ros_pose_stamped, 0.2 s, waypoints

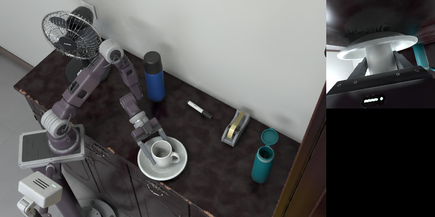R 483 -111 51, 41 -81 -42, 89 45 0, 78. Camera 454 -939 1556, 3 57 -82, 99 -15 -6
pose: {position: {x: 0.4831, y: -0.1115, z: 0.0512}, orientation: {x: 0.442, y: 0.718, z: -0.281, w: 0.459}}
gripper: {position: 0.0780}

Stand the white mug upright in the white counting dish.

pose: {position: {x: 0.4824, y: -0.1110, z: 0.0519}, orientation: {x: 0.442, y: 0.717, z: -0.281, w: 0.461}}
gripper: {position: 0.1100}
